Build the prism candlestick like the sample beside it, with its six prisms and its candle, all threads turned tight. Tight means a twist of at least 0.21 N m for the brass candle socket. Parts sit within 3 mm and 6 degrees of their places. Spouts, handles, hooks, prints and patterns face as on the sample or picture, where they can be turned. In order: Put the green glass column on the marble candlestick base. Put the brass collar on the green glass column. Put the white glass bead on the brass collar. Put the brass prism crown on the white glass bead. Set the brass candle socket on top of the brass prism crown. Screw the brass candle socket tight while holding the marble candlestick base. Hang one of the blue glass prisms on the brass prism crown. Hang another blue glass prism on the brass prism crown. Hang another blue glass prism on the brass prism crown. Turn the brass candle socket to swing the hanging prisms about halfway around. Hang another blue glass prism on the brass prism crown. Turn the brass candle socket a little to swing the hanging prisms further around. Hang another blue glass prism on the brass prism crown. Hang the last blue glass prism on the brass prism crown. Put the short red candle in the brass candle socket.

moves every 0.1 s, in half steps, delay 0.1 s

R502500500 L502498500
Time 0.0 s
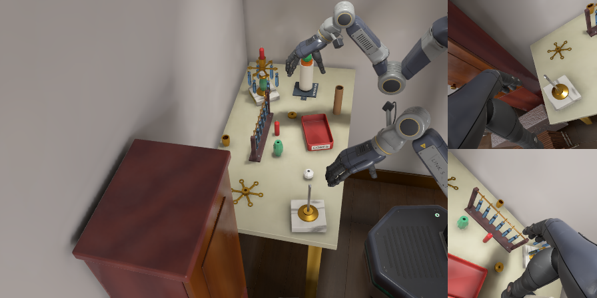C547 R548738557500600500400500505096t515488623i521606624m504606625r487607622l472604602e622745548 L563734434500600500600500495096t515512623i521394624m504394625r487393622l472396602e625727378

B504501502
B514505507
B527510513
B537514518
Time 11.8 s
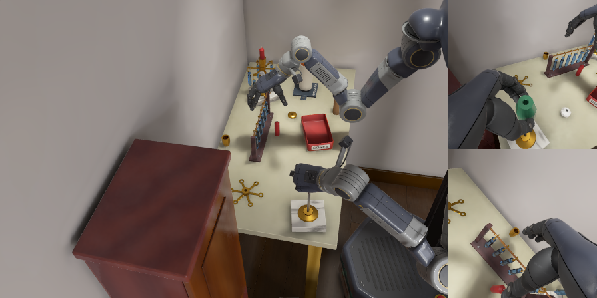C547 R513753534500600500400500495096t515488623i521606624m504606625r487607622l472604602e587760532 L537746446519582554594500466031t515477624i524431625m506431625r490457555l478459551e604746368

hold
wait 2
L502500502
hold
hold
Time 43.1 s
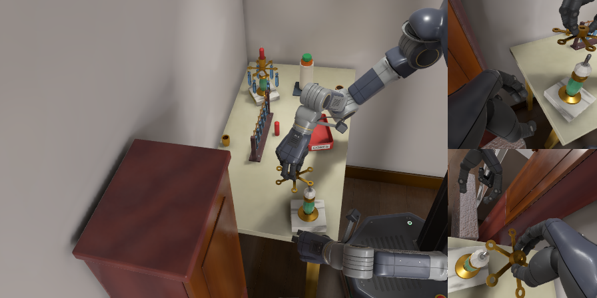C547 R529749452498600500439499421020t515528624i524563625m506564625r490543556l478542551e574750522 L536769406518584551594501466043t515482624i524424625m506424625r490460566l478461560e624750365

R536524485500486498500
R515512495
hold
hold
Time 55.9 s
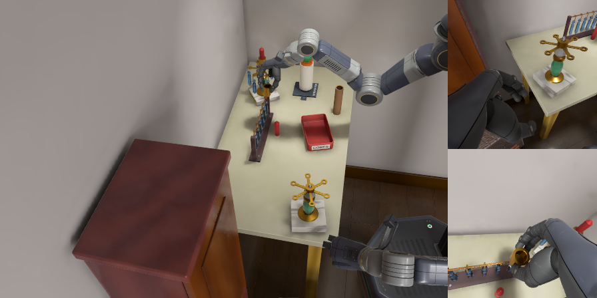C547 R514749554478595478431500572024t515528624i523566625m506567625r490542556l478542551e602752542 L556769400518584551594501466043t515482624i524424625m506424625r490460566l478461560e644750360

hold
hold
hold
hold
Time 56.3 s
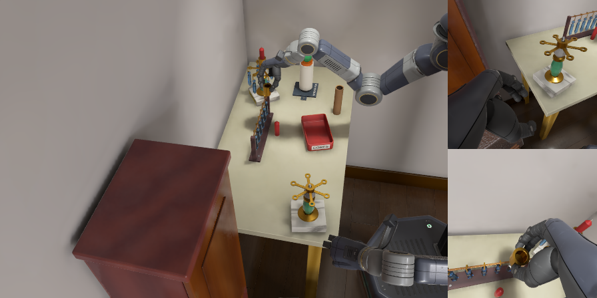C547 R514748554477595478431500572024t515528624i523566625m506567625r490542556l478542551e602752543 L556769400518584551594500466043t515482624i524424625m506424625r490460566l478461560e644750360

hold
R508496481500492500500 L493510513506496501500t500502500i500498500m500497500
R514494459500482500500 L481524528512492501500t500511500i500489500m500489500
R516496437500472500500t502519494r500501500 L468540543516488500500t500516500i500484500m500484500
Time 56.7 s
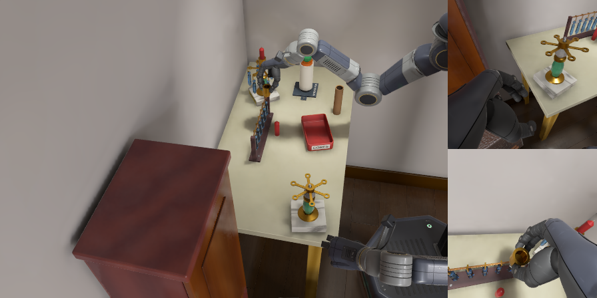C547 R514749552478595478429500570024t515528624i523566625m506567625r490542556l478542551e603752542 L554770402517583552594501467044t515483624i524424625m506423625r490460566l478461560e644751361

R518498421500466500500 L456550554520482500500
R520496416500464500500 L454554562522480502500
R520494416500464500500 L454554562522480502500
R520496416500464500500 L458550562522482502500e488524541
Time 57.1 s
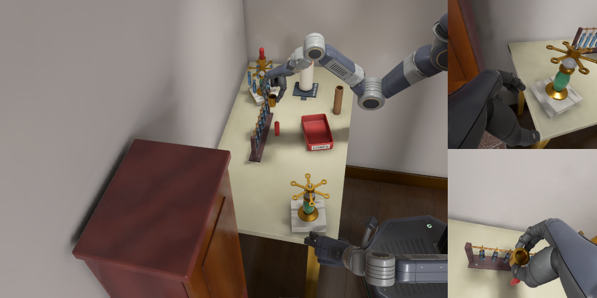C547 R517748536484595474414500551024t515528624i523567625m506567625r490543556l478542551e604755539 L545780414510575566598505479075t515498624i524408625m506408625r490460566l478461560e641758370

R520496416500462500500 L466544563520482504500e490520537
R521494414500462500500 L480530564512488503500e495518534
R520494416500464500500 L494516562506494501500
R520496416500464500500 L501506552
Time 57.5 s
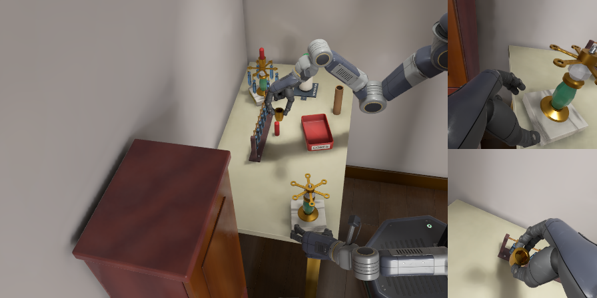C547 R522747517492595471403500525024t515528624i523567625m506567625r490543556l478542551e604756536 L537789428501565576599508491076t515499624i524408625m506408625r490460566l478461560e639763378

R520496416500464500500 L504502541
R520494416500464500500e487492491 L504498522
R521494414500462500500
R519494413500462500500
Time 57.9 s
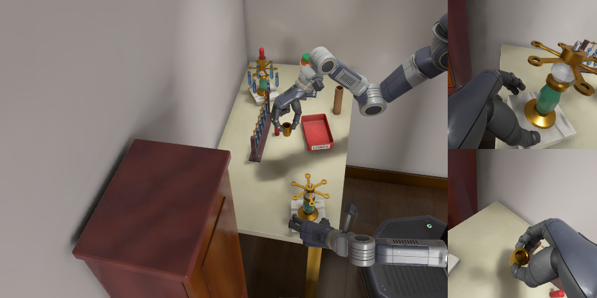C547 R526747500500595470400500501024t515528624i523567625m506567625r490543556l478542551e602755533 L537791437501564577599508492076t515499624i524408625m506408625r490460566l478461560e639765381

R518496415500464500500 L502500498
R520496416500464502500
R520494416500464502500
R520494416500464500500
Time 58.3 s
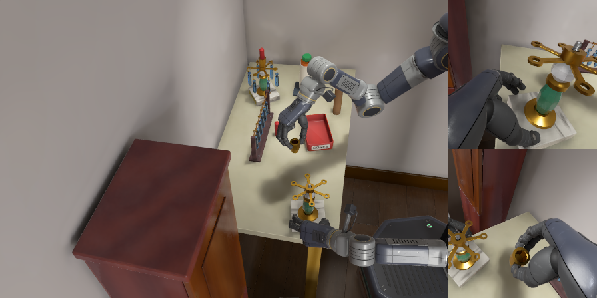C547 R531746478509596472405500468024t515528624i523567625m506567625r490543556l478542551e598753528 L537791437501564577599508492076t515499624i524408625m506408625r490460566l478461560e639765381

R521496414500464500500
R521496414500464502500
R520498418500466502500
R516506435498472500500
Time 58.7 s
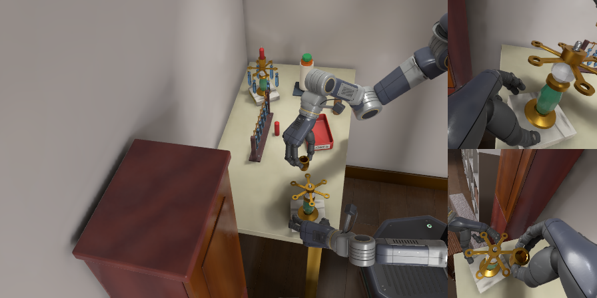C547 R535746459516596476418500443024t515528624i523567625m506567625r490543556l478542551e593749522 L537791437501564577599508492076t515499624i524408625m506408625r490460566l478461560e639765381

R512514457498480500500
R506512478
R504504496500498500500
hold
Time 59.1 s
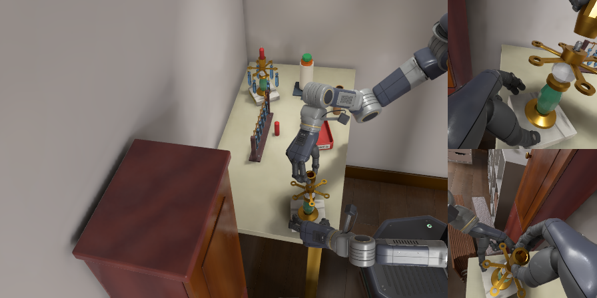C547 R537748448520596479428500431024t515528624i523567625m506567625r490543556l478542551e592747517 L537791437501564577599508492076t515499624i524408625m506408625r490460566l478461560e639765381

hold
hold
hold
R502502500502500502500 L503506512
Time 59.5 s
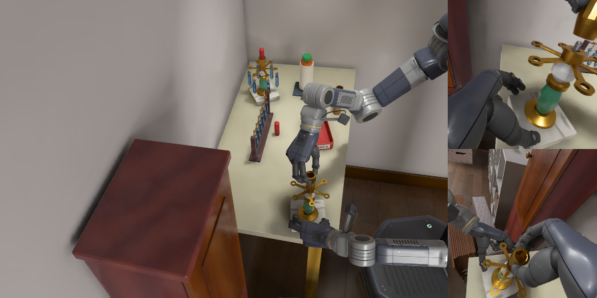C547 R538748448520596479428500431024t515528624i523567625m506567625r490543556l478542551e592747517 L537791437501564577599508492076t515499624i524408625m506408625r490460566l478461560e639765381

R502506500504500504500 L504512520
R502506500 L504514517
R502506502 L503514508
R502508502 L502512504
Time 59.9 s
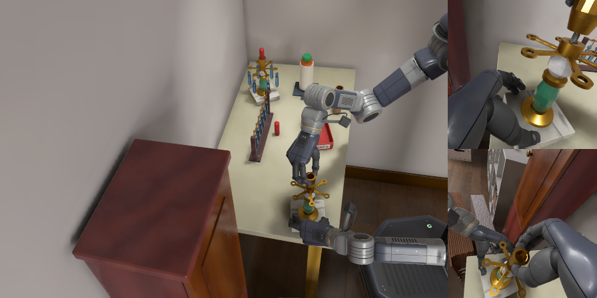C547 R537750448518596481428500431024t515528624i523567625m506567625r490543556l478542551e592748517 L537793440501564577599508492076t516499624i524408625m506408625r490460566l478461560e639765383

R502508502 L502514502
R502506502 L504514504t497500500
R500504502500504500500 L504514504t495500500
R502502502500524500500 Lt494500500
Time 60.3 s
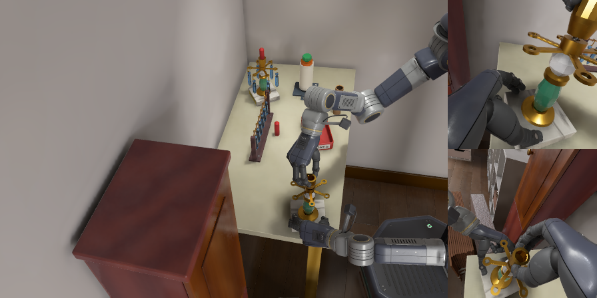C547 R538752448518596481427499431024t515528624i523567625m506567625r490543556l478542551e593749518 L537794439500564577599508492076t519499624i524408625m508408625r490460566l478461560e639765383

R504500502500550500500 Lt493499500m497500501
R504500502500576500500e519520490 Lt492499500
R506500501500596498500 Lt491499500
R506500501500604498500 Lt490499499m496500500
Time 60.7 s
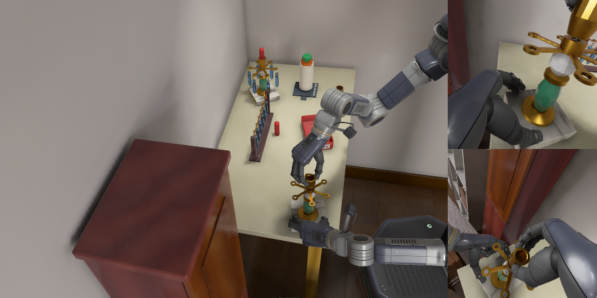C547 R538752448508596475405500470024t515528624i524567625m506567625r490543556l478542551e597752516 L537794439500564577599509493076t519499625i524408625m508408625r490460566l478461560e639765383

R504500500500604500500 Lt489499499
R504500498500604500500 Lt489499499
R504498498500600500500 Lt489499499m496500501
R502498498500576500500 Lt488499499
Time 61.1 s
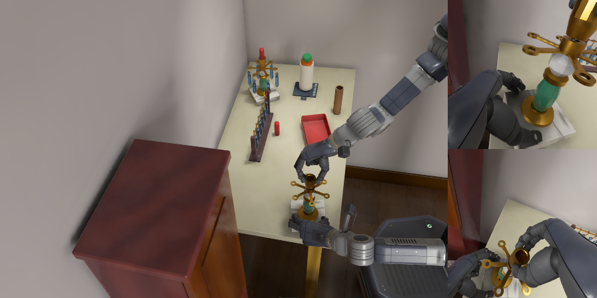C547 R538752448487596476412500547024t515528624i524567625m506568625r490543556l478542551e597751504 L537794440500563577599508493076t518499624i524408625m507407625r490460566l478461560e639765383

R502498500500552500500
R500496500500540500500e506484456 Lt487498499
R500496500500536500500e533496433
R500496500500536500500e548498420 Lt487498499
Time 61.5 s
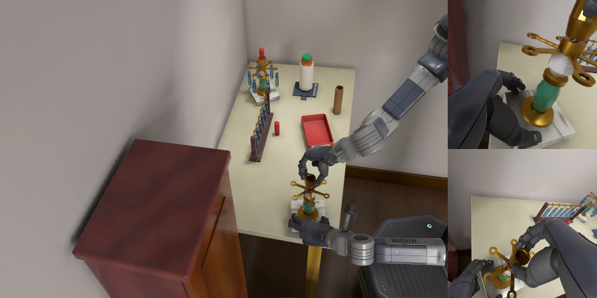C547 R538752448479596483438500578024t514528624i524567625m506568625r490543556l478542551e597747492 L537794440500563577599509493077t517499624i524408625m506408625r490460566l478461560e639765383

R500498500500542500500e548486416 Lt486498499
R500498502500556500500e547464406
R500498502500566500500e542440404
R500498500502566500500e528422416 Lt485498499
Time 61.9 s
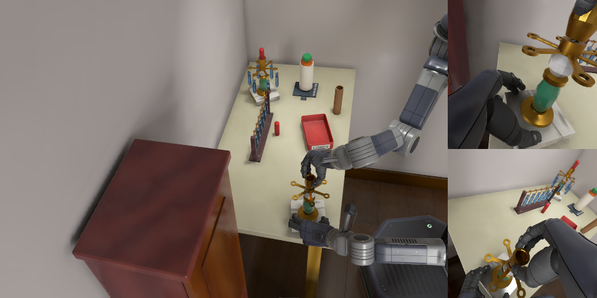C547 R538752448475596490465501594024t514528624i524567625m506568625r490543556l478542551e608743473 L537793440500563577599508493076t517499624i524408625m506407625r490460566l478461560e639766383

R500498502502560500500e512416437
R502498500500546500500e500426458
R502498500500522500500 Lt484498499
hold
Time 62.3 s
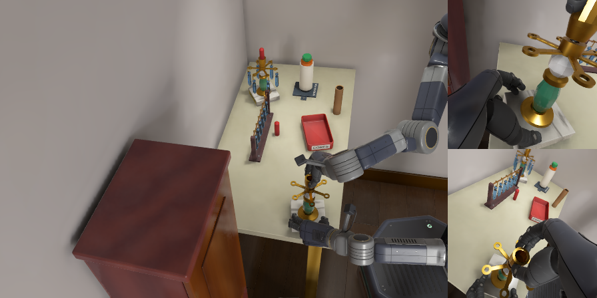C547 R538752447474596503510500599024t515529624i524567625m506568625r490543556l478542551e612726459 L537793440500563577599508493077t517499625i524408625m506408625r490460566l478461560e639765383

Rt503517495m500489496 Lt484497498
Lt493498499i500501500m499501500
R500498504500500500500t501511498i499495499m500493498 Lt497494500i500504500m500503500r500500499l501499498
Rt499502500i500499500m500499500 Lt498489501i499505501m500506500r500500497
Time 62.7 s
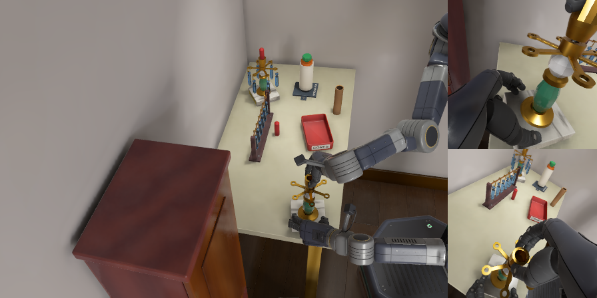C547 R538752447474596503511500599024t516528624i524567625m507568625r490543556l478542551e611725458 L537793440500563577599508493076t517499625i524408625m506408625r490460566l478461560e639765383

R500498502t499499500i500501500m500501500 Lt497492500i500503500m499504500l501499497
Rt499498500i500502500m500502500 Lt496494500i500499500m498503500r500500497
Rt500497499i500503499m500503499 Lt495498500r500500497l500500498
Rt500494500i500504500m500504500r500499501l500499501 L504512504498500500500t495499500i500498500m498502501l500500498
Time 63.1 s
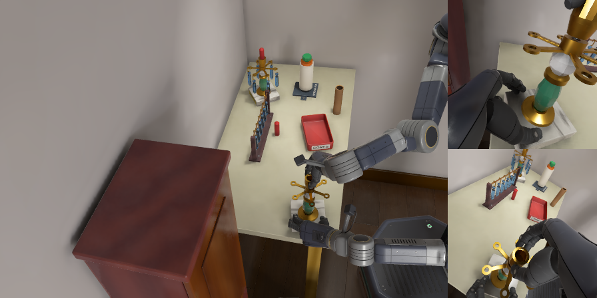C547 R538752447474596503511500599028t515527624i524569625m507570626r490543556l478542551e611725458 L537794439500564577599509493071t520495625i524412626m508408625r490460563l479460557e639765383

Ri500504500m500504500r500500503 Lt495500500i500498500r500499499
Ri500502500m500501500r500499504l501498505 Lt495501500m498501501
R502500504498490498500r500499503l501499503 Lm498501500r500500501l500500501
R499500506493468491500t500499500r500498506l500499503e527520495 Lr500500502l500500502
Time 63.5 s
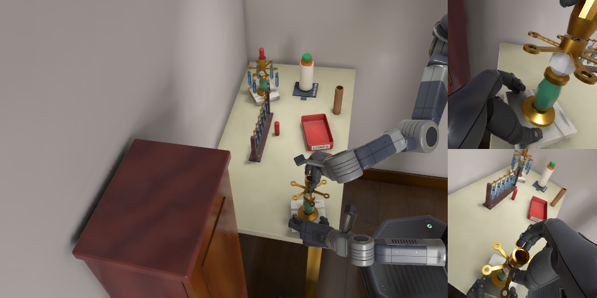C547 R538752447474596503511500599038t515521624i524574625m507574625r490543559l478540553e611725458 L537794439500564577599509493072t520496625i524409626m508408625r490459561l479460555e639766383

R497500508489442485500l500499505 Lt495501500
R497500508490418479500r500499504e534544505 Lr500500502
R495500506494402477500r500500502l501499502e525540511 Lt495502500l501500501
R495500506498396478500l501500501 Li500499500
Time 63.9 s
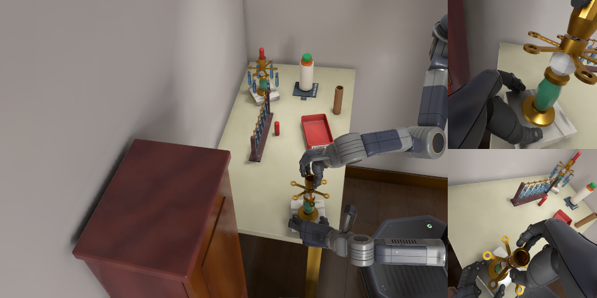C547 R538752448490599486461509591038t515521624i524574625m507573625r490540565l478539559e618732458 L537794439500564577599509493072t520496625i524409626m509408625r490459563l478460557e639766383

R494500503502396478500r500500501
R494500499506396478500 Lr500500501l500500501
R496498498508396483500
R500498498505398492500
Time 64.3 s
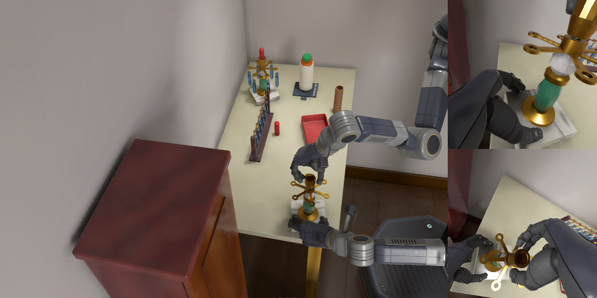C547 R537752447517598491409519536038t515520624i524574625m507573625r490540566l479539560e617737462 L537794439500564577599509493073t520496625i524408626m509408625r490459564l479460558e639765383

R502500500500398498500
R502500500500398500500e484506515 Lm498500501
R502500498500398500500
R502500498500398500500
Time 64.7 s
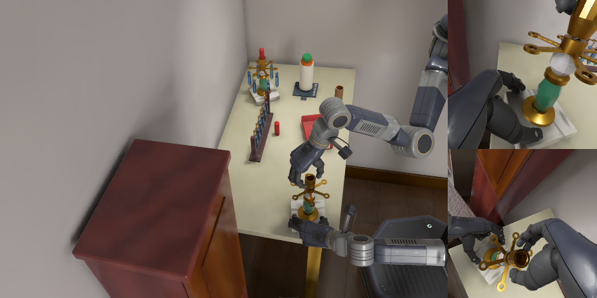C547 R537752447519598508410521462038t515520624i524574625m507573625r490540566l479539560e613739465 L537794439500564577599509493073t520496625i524408626m509408625r490459565l479460558e639765383

R504500500500398500500
R504500500500398500500
R504500500498398500500e458472516
R506500503498398500500
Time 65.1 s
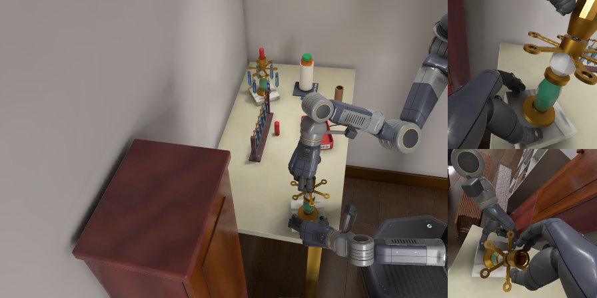C547 R537752447508598520464522409038t515520624i524574625m507573625r490540566l479539560e605736470 L537794439500564577599509493073t521496625i524408626m509408625r490459565l479460558e639766383

R506500503500398500500
R504500504500398500500
R501498506498410500500e472452503
R502498504498438500500e495444473
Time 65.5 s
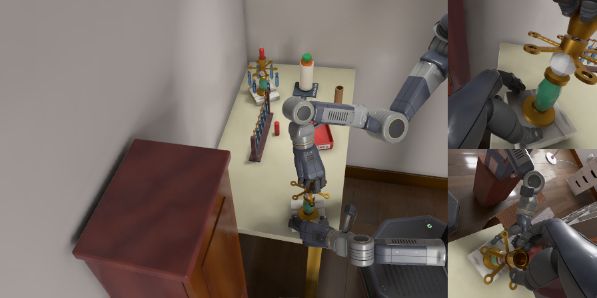C547 R537752448492598520538521410038t515520624i524574625m507573625r490540566l479539560e596729474 L537794439500564577599509493073t521496625i524408626m509408625r490459565l479460558e639766383

R504498500500458500500e506444464
R504500502502466500500e505452474
R504500502500468500500e499462486
R502500502500468500500e497464492
